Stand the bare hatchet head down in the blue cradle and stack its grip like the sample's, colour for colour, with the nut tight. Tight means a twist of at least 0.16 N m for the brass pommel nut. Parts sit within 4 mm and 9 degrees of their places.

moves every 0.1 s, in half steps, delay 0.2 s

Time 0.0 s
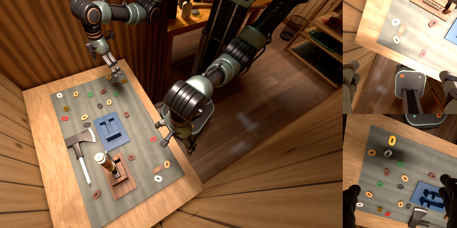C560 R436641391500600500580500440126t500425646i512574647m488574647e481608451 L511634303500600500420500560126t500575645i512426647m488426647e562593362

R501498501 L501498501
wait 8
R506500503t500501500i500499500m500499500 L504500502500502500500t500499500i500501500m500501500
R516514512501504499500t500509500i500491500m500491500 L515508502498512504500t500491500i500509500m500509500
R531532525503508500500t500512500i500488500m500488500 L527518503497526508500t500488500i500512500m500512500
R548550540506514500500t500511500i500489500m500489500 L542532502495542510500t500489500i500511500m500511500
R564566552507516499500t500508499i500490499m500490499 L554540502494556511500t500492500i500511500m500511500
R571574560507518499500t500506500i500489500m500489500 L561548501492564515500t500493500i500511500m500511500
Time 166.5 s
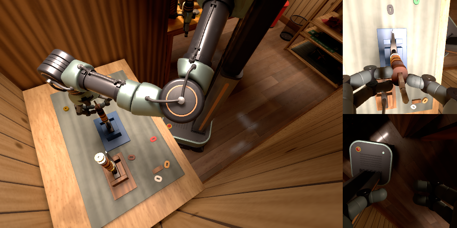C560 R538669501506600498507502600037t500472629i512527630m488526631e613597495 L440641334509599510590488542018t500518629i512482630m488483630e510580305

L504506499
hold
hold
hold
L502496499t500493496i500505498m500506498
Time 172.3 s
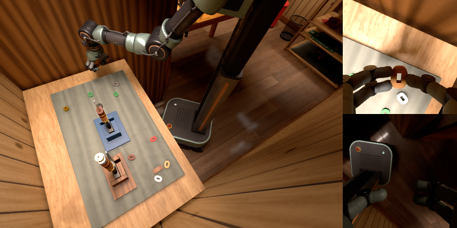C560 R538669501506600498507502600037t500472629i512527630m488526631e613597495 L412670420484598514566500575018t500517629i512482630m488482630e496605387

L440386499507530514500t500485491
L444392499508528516500
L451404501507526514500m500513493
L460424500506522511500
L470442500505516509500
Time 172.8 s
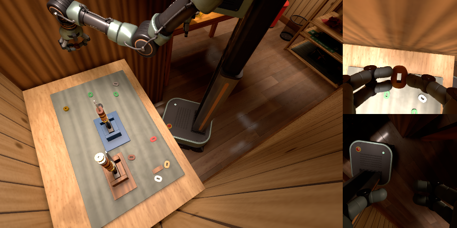C560 R538669501507600498507502600037t500472629i512527630m488526631e613597495 L395640420476593526584506554018t500517629i512482630m488482630e484598384

L485466499
hold
L502498499500500500500
hold
B500500501
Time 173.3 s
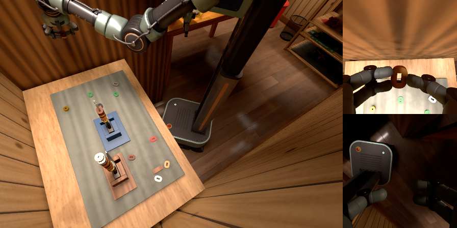C560 R538669501506600498507502600037t500472629i512527630m488526631e613597495 L388627421474591533589510544018t500517629i512482630m488482630e478593382

B498500508
B494501522
B489502538
B484503552
B481503563
B479503571
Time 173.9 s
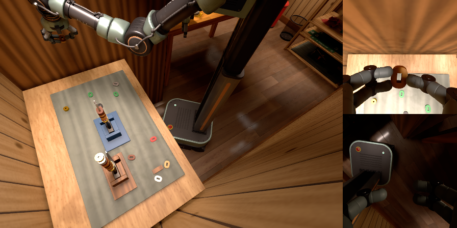C560 R535669499507600498501502600037t500472629i512527630m488526631e611597497 L390628410473591531587510549018t500517629i512482630m488482630e482593376

B479503575
B479503573
B480503569
B483503560
B487502548
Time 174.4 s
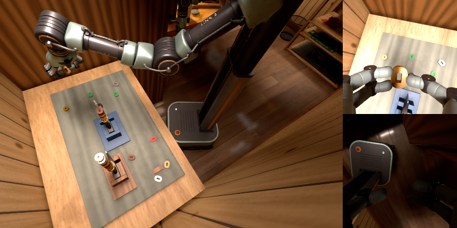C560 R528669485507600500476502597037t500472629i512527630m488526631e600597502 L408627363465591523572510569018t500517629i512482630m488482630e506593354

B490501535
B495501519
hold
hold
hold
